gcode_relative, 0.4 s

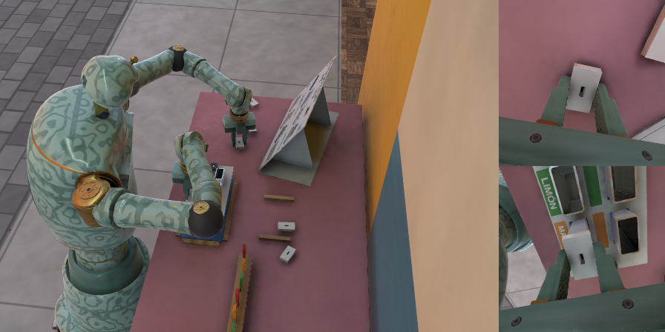R 343 -81 950, -1 0 -100, 98 -22 -1, 28. L 512 271 837, 0 0 -100, 99 11 0, 28. Base. Camera 386 -1251 2244, 8 70 -71, 100 -10 1

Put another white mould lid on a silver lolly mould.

T1 G91 G1 X0.2 Y0.8 Z-4.7 A0.0 B0.0 C0.0 S0.4
T2 G91 G1 X0.0 Y0.0 Z0.0 A0.0 B0.0 C0.0 S18.4
